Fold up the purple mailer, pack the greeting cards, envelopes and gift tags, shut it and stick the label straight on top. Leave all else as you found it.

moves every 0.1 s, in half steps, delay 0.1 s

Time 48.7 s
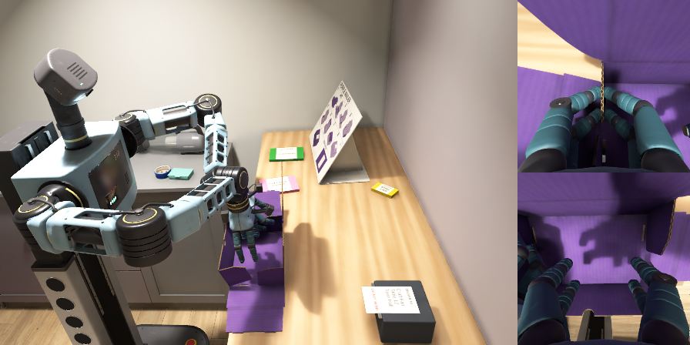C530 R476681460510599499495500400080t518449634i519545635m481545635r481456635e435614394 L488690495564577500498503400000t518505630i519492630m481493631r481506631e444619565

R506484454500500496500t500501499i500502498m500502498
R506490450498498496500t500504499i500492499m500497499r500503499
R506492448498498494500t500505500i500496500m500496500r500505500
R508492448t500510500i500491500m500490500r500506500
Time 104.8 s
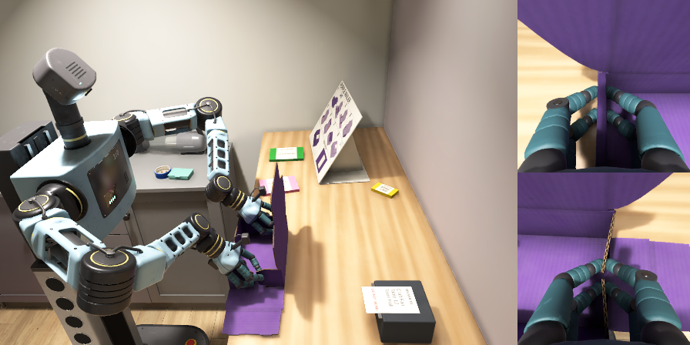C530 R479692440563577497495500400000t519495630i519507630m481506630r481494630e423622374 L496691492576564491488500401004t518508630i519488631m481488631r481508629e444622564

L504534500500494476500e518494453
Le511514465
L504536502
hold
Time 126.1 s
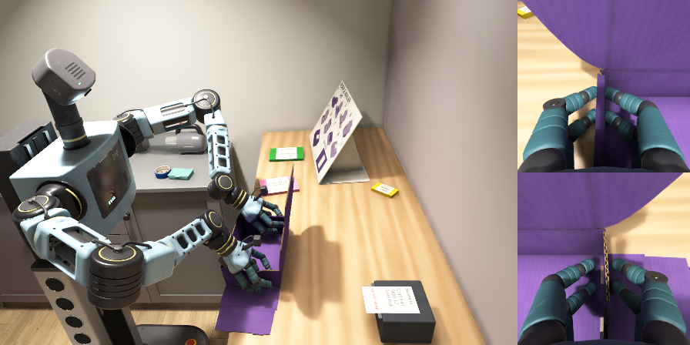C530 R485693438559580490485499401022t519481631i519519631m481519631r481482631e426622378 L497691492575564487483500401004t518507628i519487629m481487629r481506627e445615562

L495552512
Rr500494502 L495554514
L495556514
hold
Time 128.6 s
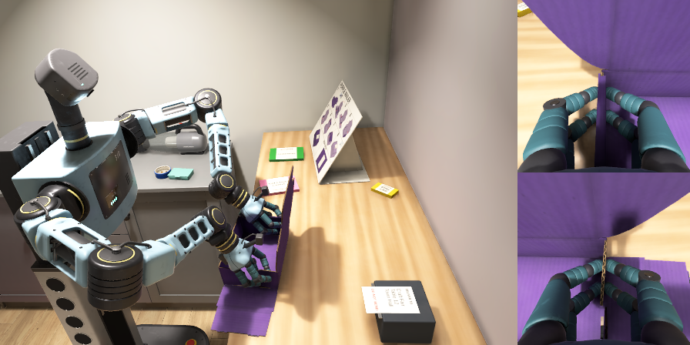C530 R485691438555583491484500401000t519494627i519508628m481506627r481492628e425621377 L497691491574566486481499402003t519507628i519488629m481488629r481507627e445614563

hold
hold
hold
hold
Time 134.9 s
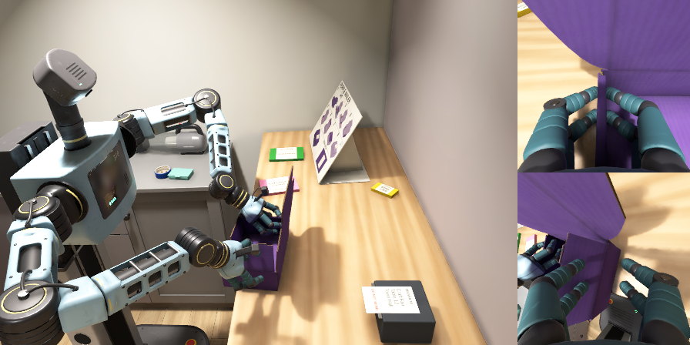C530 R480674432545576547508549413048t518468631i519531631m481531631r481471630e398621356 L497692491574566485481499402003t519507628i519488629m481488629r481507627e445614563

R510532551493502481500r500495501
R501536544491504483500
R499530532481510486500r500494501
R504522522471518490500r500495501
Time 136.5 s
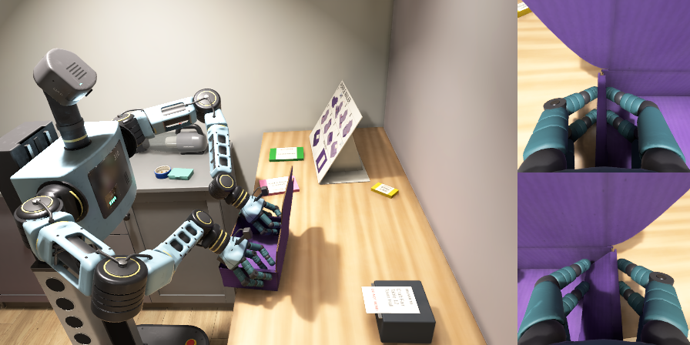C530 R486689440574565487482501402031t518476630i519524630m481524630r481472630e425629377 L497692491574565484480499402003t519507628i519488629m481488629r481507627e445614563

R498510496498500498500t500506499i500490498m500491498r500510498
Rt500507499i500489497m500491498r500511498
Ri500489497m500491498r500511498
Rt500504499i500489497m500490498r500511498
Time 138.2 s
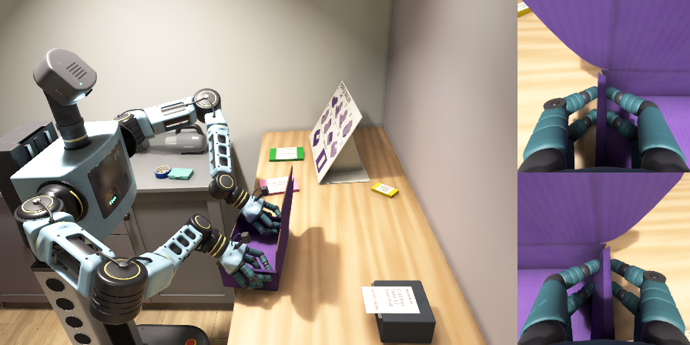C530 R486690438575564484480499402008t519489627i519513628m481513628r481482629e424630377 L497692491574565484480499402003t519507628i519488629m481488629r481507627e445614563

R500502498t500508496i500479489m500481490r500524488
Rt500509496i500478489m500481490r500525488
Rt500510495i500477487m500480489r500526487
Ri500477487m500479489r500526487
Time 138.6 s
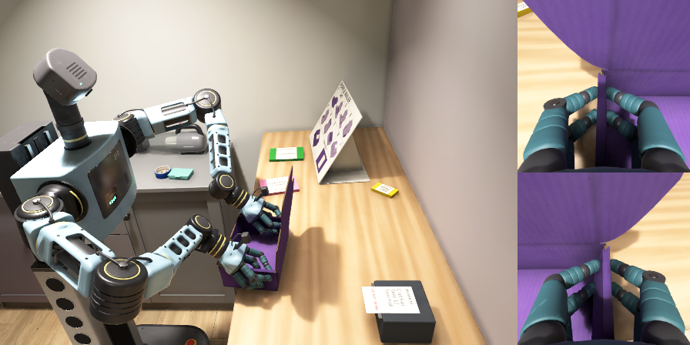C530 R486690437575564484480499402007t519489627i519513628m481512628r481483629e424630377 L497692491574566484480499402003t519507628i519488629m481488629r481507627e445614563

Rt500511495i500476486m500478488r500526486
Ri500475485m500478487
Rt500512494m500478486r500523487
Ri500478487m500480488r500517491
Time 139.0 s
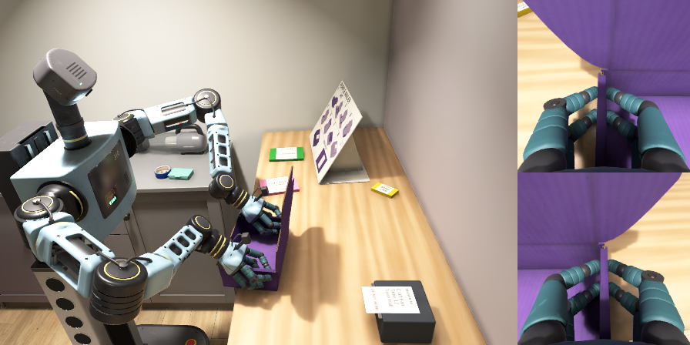C530 R486690437575564484480498402004t519490626i519510627m481510627r481490626e424630377 L497692491574566484480499402003t519507628i519488629m481488629r481507627e445614563

Rt500505498i500490495m500491496r500508497
Rt500499500i500501500m500501500r500499500
R500500502500500500500t500497500i500503500m500503500r500498500
Rt500495500i500504500m500504500r500496500
R500502500r500497500
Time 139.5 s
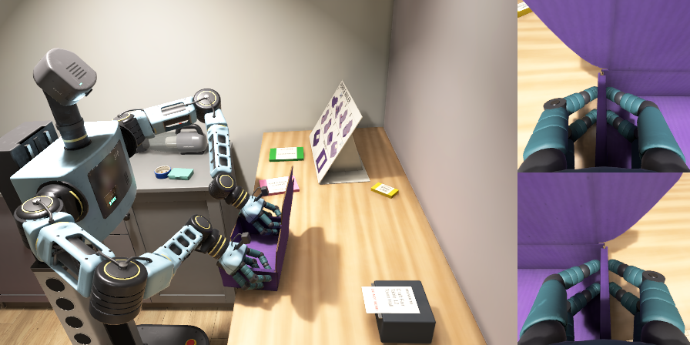C530 R486690437575564484480498402007t519489626i519512628m481512628r481488627e424630377 L497692491574565484480499402003t519507628i519488629m481488629r481507627e445614563

Rt500498501m500502500
Rt500497502i500505501m500505501r500496501
Rt500494503i500507502m500507502r500493502
R498502502503500512500t500493504i500507503m500508503r500492504
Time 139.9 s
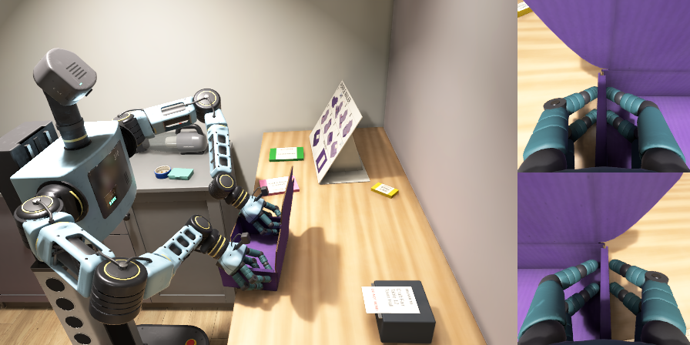C530 R486690437575564484480498402014t519485627i519515628m481515628r481485627e424630377 L497692491574565484480499402003t519507628i519488629m481488629r481507627e445614563

R492506503506500527500t500493503i500506502r500493503
R490508505509498539500m500504502
R486510505510498547500i500503501m500503501r500497501
R486510505512498549500
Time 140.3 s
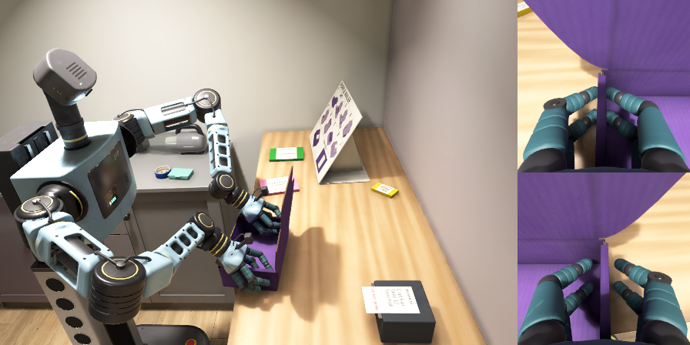C530 R484691437567573485481498402029t519477631i519522630m481522631r481478630e424629376 L497692491574565484480499402003t519507628i519488629m481488629r481507627e445614563

R483510507512498549500t500499500
R481512507510500549500
R479514506510500549500
R482510505507500539500
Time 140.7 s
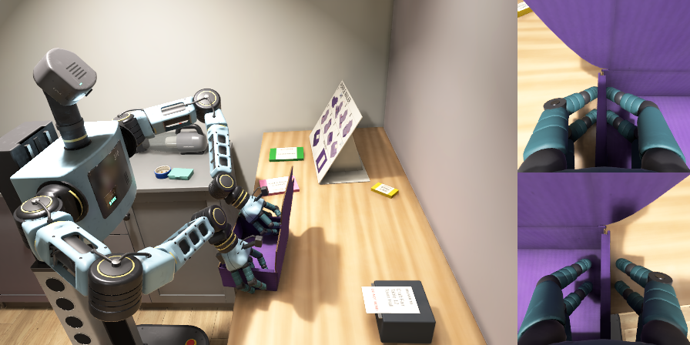C530 R481693438545589491482499402032t519476631i519524631m481524631r481476631e424627376 L497692491574565484480499402003t519507628i519488629m481488629r481507627e445614563

R488506503504500524500
hold
Rt500502500i500498500m500498500r500502500
Rt500505500i500495500m500495500r500505500
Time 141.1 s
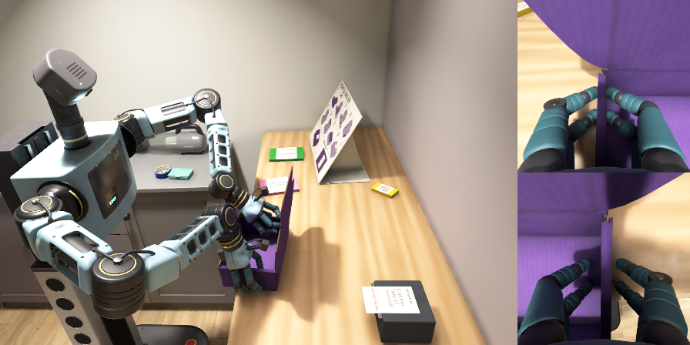C530 R478695439529596494482499402032t519476631i519524631m481524631r481476631e425627378 L497692491574565484480499402003t519507628i519488629m481488629r481507627e445614563

R502502500
Rt500504500i500495500m500495500r500504500
Rt500504500i500495500m500495500r500504500
Rt500504500i500495500m500495500r500504500
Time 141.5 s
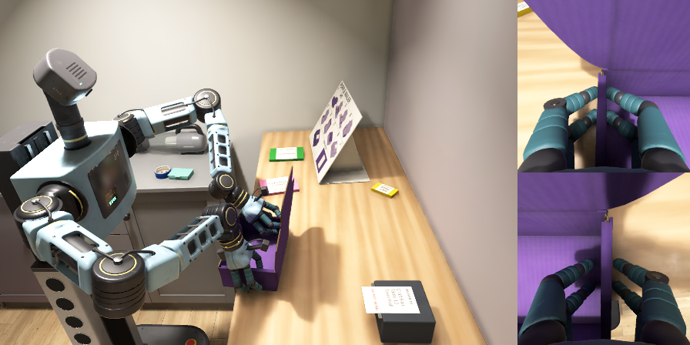C530 R478695439529596494482499402023t519480631i519520631m481520631r481480631e425627378 L497692491574565484480499402003t519507628i519488629m481488629r481507627e445614563

Rt500504500i500495500m500495500r500504500
Rt500504500i500495500m500495500r500504500
Rt500504500i500495500m500495500r500504500
Rt500504500i500495500m500495500r500504500
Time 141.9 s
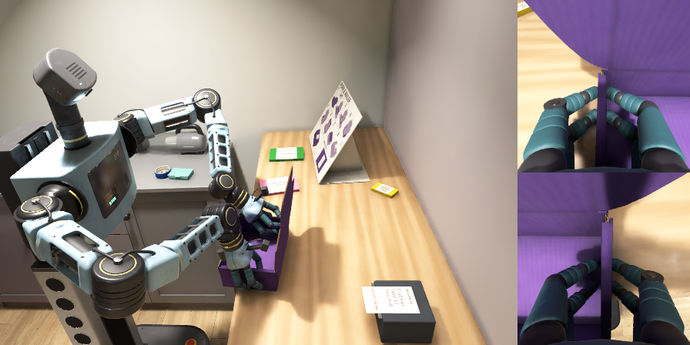C530 R478695439529596494482499402013t519485631i519514631m481514631r481484631e425627378 L497692491574565484480499402003t519507628i519488629m481488629r481507627e445614563

Rt500504500i500501500m500499500r500504500
Rt500504500m500501499r500505500
Rt500501500i500501499
Rt500501500i500497499m500497499r500501500
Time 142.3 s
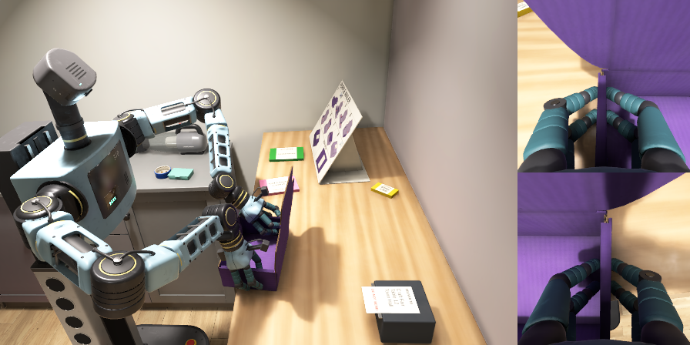C530 R478695439529596494482499402009t519489631i519514632m481513631r481488631e425627378 L497692491574565484480499402003t519507628i519488629m481488629r481507627e445614563

Rt500511495i500480492m500480492r500516493
Rt500520489i500468482m500468482r500529482
Rt500524485i500462474m500462474r500536474
Ri500464475m500464475r500535474
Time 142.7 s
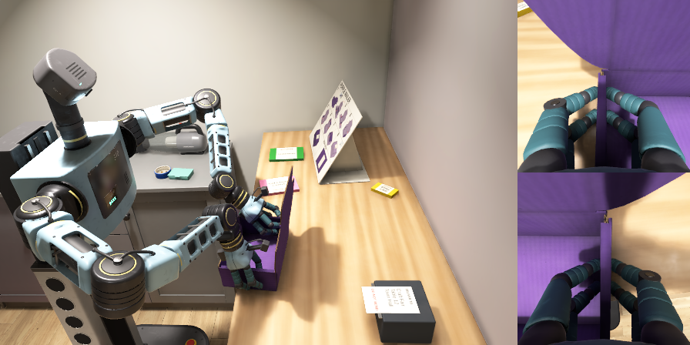C530 R478695439529596494482499402003t519492630i519511631m481510630r481491630e425627378 L497692491574565484480499402003t519507628i519488629m481488629r481507627e445614563

R500500500r500534475
R500500498
hold
R500500496
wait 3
R500500498t500516491i500474485m500474485r500525485
Rt500506498i500491496m500491496r500509496
Rt500499500i500501500m500501500r500499500
Rt500497500i500503500m500503500r500497500
Ri500503500m500503500
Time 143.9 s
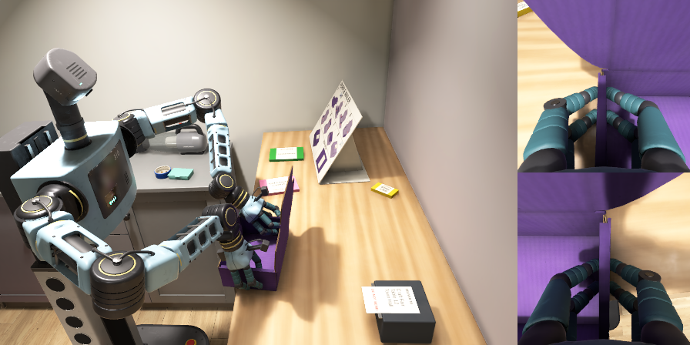C530 R478695438529596494482499402006t519490631i519512631m481511631r481489631e425627377 L497692491574565484480499402003t519507628i519488629m481488629r481507627e445614563

hold
R502500500500500498500i500501500m500501500
R510498499497500486500
R520496496494500473500i500499500r500501499
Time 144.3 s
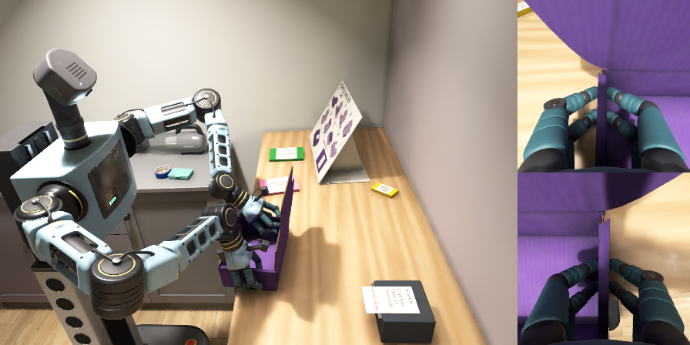C530 R478694438529595494482499402011t519487630i519514631m481513631r481487631e425627377 L497692491574565484480499402003t519507628i519488629m481488629r481507627e445614563

R527494494491500463500t500501499e500496500
R529492494489502459500
R526492496489502457500r500502499
R526492498489502457500
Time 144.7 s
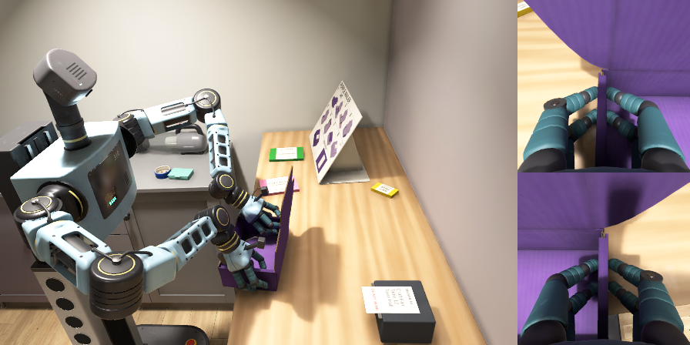C530 R483693437548587489481498402010t519487630i519513631m481513631r481487630e424626377 L497692491574565484480499402003t519507628i519488629m481488629r481507627e445614563

R524492498489502457500t500502500
R522494498489500459500
R516496497492500469500
Rr500502500
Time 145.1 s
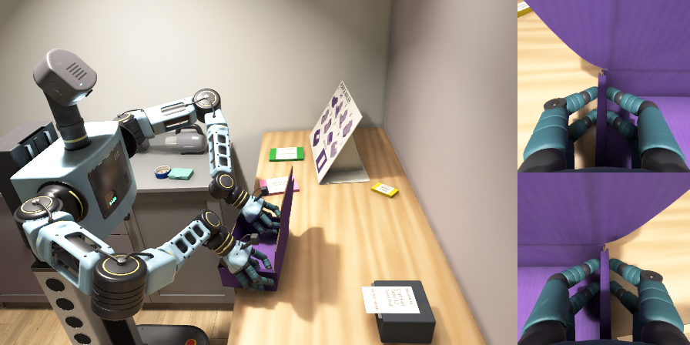C530 R487692437567573484480497402009t519488630i519513631m481513631r481487630e425628377 L497692491574565484480499402003t519507628i519488629m481488629r481507627e445614563

hold
R504500498t500498501i500496501m500496501r500498501
Rr500497501
Ri500496500
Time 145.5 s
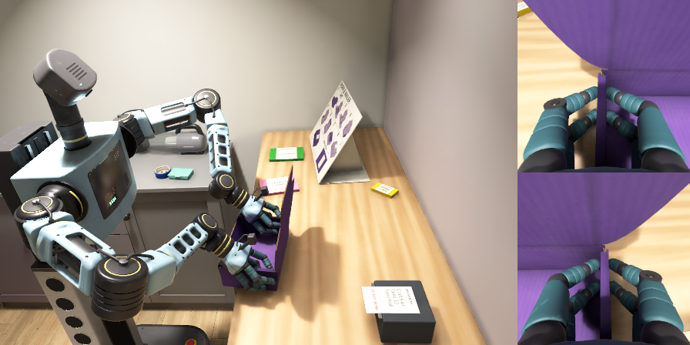C530 R487691437570569483480497402008t518488630i519512631m481512631r481487631e425629378 L497692491574565484480498402003t519507628i519488629m481488629r481507627e445614563

Ri500501500m500494500
Rt500502500i500495498m500495498r500505499
Rt500506497i500489495m500491495r500510496
Rt500509496i500485493m500487493r500514494
Rr500512495
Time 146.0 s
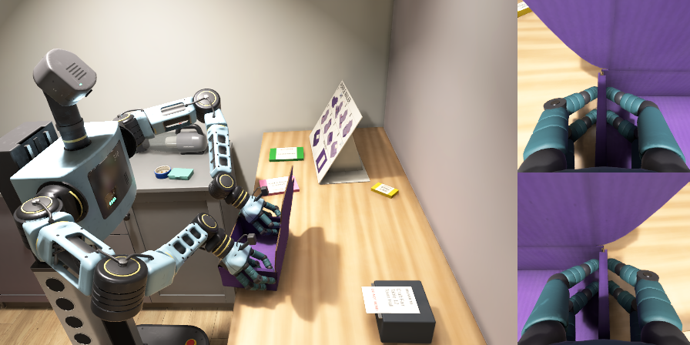C530 R487691436570569483480497402005t518488630i519510631m481509631r481488630e425629378 L497692491574565484480499402003t519507628i519488629m481488629r481507627e445614563

Ri500487494
Rr500510496
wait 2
R504506504502500498500
R502510506504498494500
R502514506505498492500
R502514504503498492500
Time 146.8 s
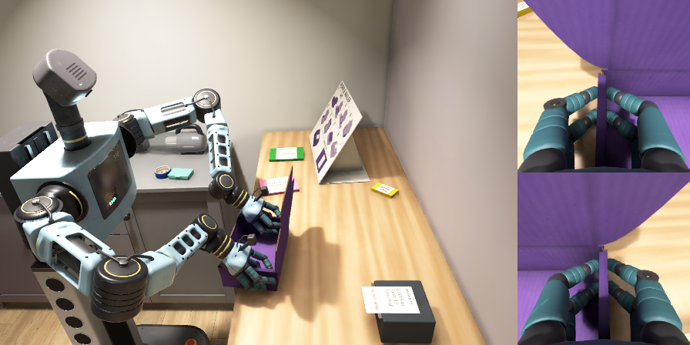C530 R488692436571568484480498402004t518489630i519509631m481509631r481489630e425629378 L497692491574565484480499402003t519507628i519488629m481488629r481507627e445614563

R502514504
hold
R502514504
hold
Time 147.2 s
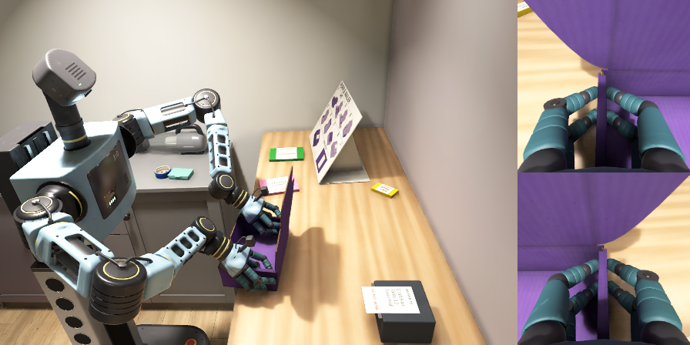C530 R488692436573567485480499402005t518489630i519510631m481510631r481489630e424630377 L497692491574565484480499402003t519507628i519488629m481488629r481507627e445614563

hold
R502518504
R502524504498498496500
hold
hold
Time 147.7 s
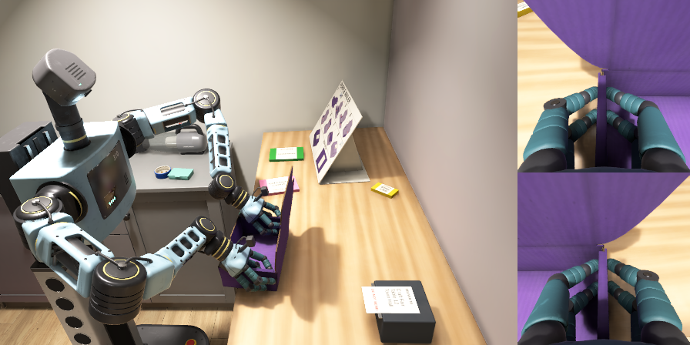C530 R488692436573567485480499402005t518489630i519510631m481510631r481489629e424630377 L497692491574565484480499402003t519507628i519488629m481488629r481507627e445614563

hold
hold
Lt500486493i500526485m500526485r500481489
L502524500497502488500t500489495i500521489m500521489r500486492
Lt500491496i500518491m500518491r500489494
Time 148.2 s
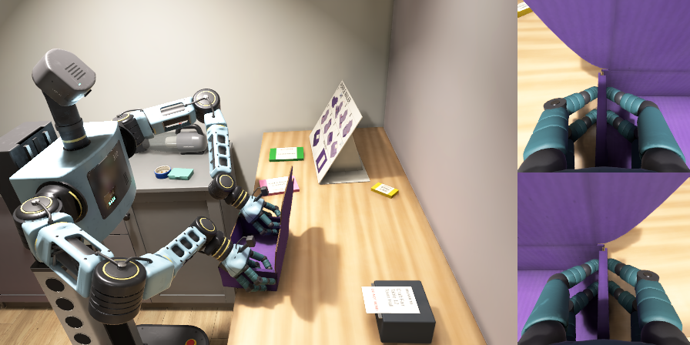C530 R488692436573567485480499402005t518489630i519510631m481510631r481489629e424630377 L497692491574565484480499402003t519507628i519488629m481488629r481507627e445614563

L502526500t500493497i500516493m500516493r500491496
Lt500494498i500514494m500514494r500493497
Li500513495m500513495r500494498
L502528500495500486500t500495498i500512495m500512495r500495498
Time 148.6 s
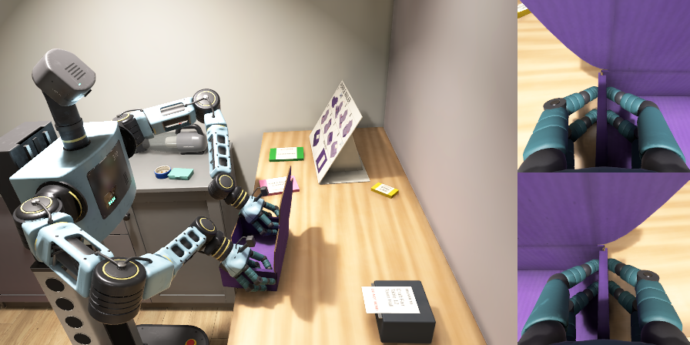C530 R488692436573567485481499402005t518489629i519510631m481510631r481489629e424630377 L497692491574565484480499402004t519508628i519488629m481487629r481508627e445615563

Li500511495m500511495
Lt500496498i500511496m500511496r500496498
Li500510496m500510496
hold
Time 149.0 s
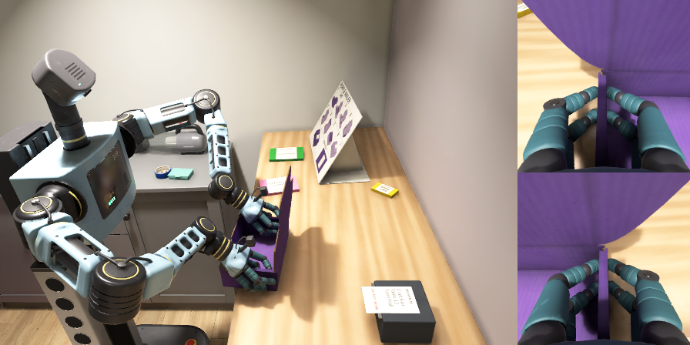C530 R488692437573567485481499402005t518490629i519510631m481510631r481489629e424630377 L497692491575565484480498402005t519508629i519487629m481487629r481508627e445615563

L502528500497502486500t500496499r500497499
hold
Li500510496
hold
hold
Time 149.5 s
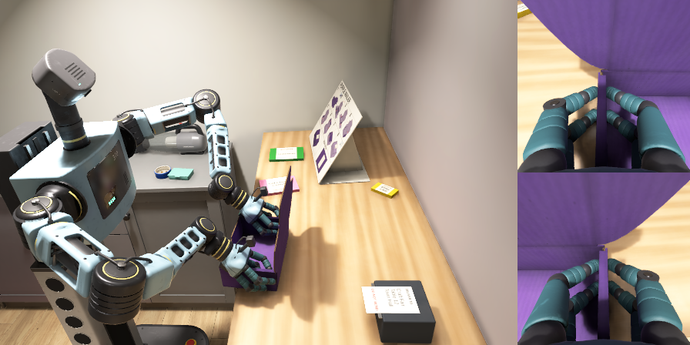C530 R488692437573567485481499402005t518490629i519510631m481510631r481489629e424630377 L497692491575565484480499402005t519508629i519487629m481486629r481508627e445615563

R502516504t500511495i500479489m500479489r500517492 Lt500498499i500505498m500505498r500499499
R502508502t500515493i500473484m500473484r500523487 L502526502497502490500t500501500i500501500m500501500r500501500
R502500502i500472484r500523487 L498510504496502502500t500502500i500498500m500498500r500502500
R502494504r500523487 L494490506497504516500t500505500i500497500m500496500r500504500
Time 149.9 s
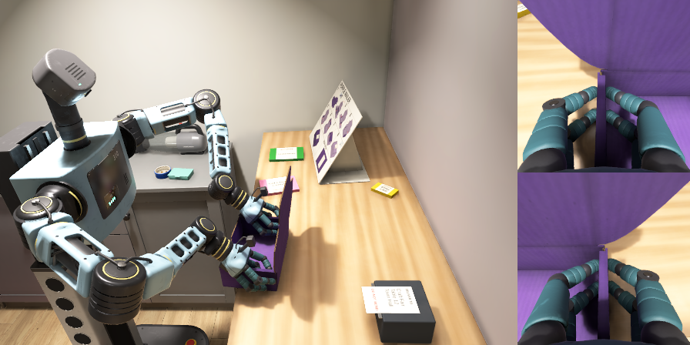C530 R488692436573567485481499402004t518490629i519510631m481510631r481490629e424630377 L497692491574565483479498402006t519508629i519486630m481485630r481508627e445615563

Rt501515493 L487470507496506526500t500514501i500489500m500489500r500512502
R502494504 L481450507495508534500t500516502i500485501m500486501r500515503
R504496506500496496500 L473442506495508540500t500513502i500490501m500491501r500514503e478454528
R509498513500490496500 L471442506497508544500t500507501r500510502e478458526
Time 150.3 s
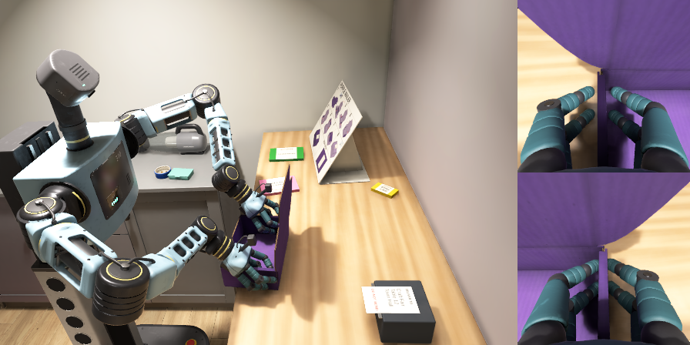C530 R488692437573566485481499402003t518490629i519509631m481509630r481490629e424630377 L496689492563575481478494403026t519520630i519477630m481477630r481517629e442609566

R517500517500484498500 L473446508496508546500t500504500r500506501
R519500520500484498500t501513494i500476487m500477487r500521489 L473450514496510546500t500502500
R513500513500488500500t501510496i500481490m500482491r500516492 L465450535497508538500
L457448561498506528500
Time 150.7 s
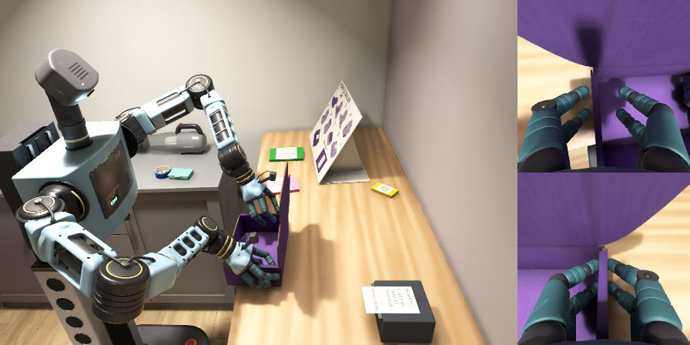C530 R491691439575566490488499401004t518490629i519509631m481509630r481490630e425629377 L491681494541588478476487404039t519528631i519472631m481473631r481527631e439603570

Rr500517492 L451452590
R498500502 L449458608r500501500
L453466607
L461474591
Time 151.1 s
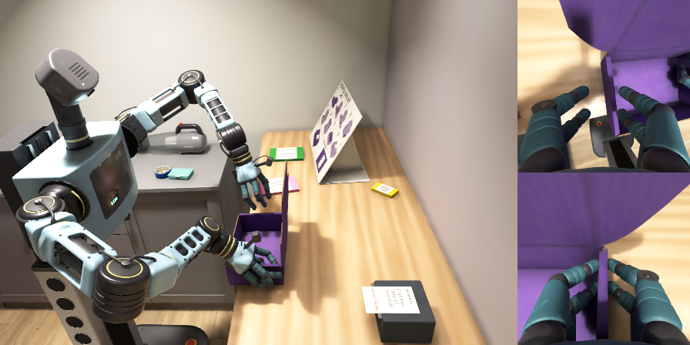C530 R492691440575566492491499400004t518490629i519510631m481509631r481489630e425629377 L484673506531592476475483405039t519528631i519472631m481473631r481527631e429602583

L473484560e449510542
hold
hold
hold
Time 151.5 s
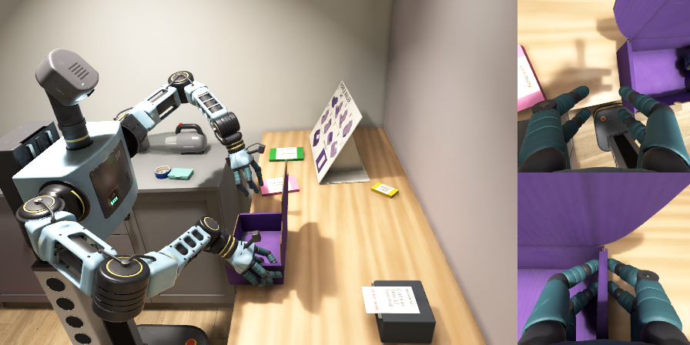C530 R492691441575566492491499400004t518490629i519510631m481509630r481489630e425629377 L479670518530592476475483405039t519528631i519472631m481473631r481528631e419605593

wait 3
R498500498
L498498498
hold
R498500498
hold
hold
B503501499
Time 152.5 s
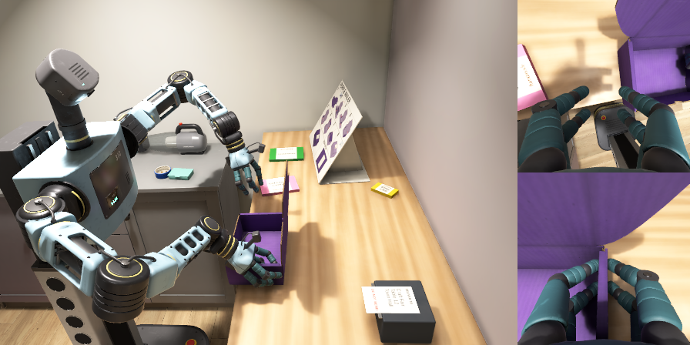C530 R492691440575566492491499400004t518490629i519510631m481509630r481489630e425629377 L479670518530592476475483405039t519528631i519472631m481473631r481528631e419604592

B510503497
B521506494
Rt500511495i500480490m500481490r500519490 B531509491
Rt500513494i500477488m500478488r500522488 B540512489
